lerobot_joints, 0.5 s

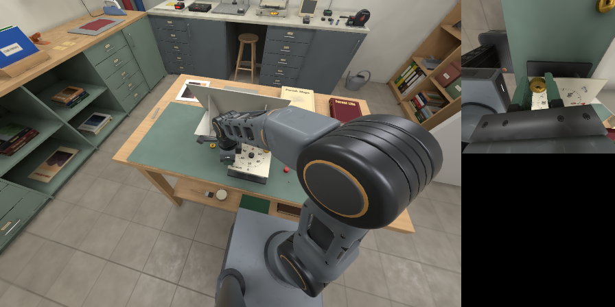R joints -46 11 117 -1 52 -56, 325 274 112, 0 -1 -100, 98 21 0, 26. Torso joints 474. Camera 9 184 630, 55 14 -83, 25 -97 0
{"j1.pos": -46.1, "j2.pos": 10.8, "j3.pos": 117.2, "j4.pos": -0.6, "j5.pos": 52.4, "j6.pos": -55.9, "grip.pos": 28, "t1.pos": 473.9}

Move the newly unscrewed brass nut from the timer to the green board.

{"j1.pos": -51.3, "j2.pos": 22.1, "j3.pos": 105.7, "j4.pos": -0.3, "j5.pos": 52.5, "j6.pos": 5.3, "grip.pos": 22, "t1.pos": 473.9}
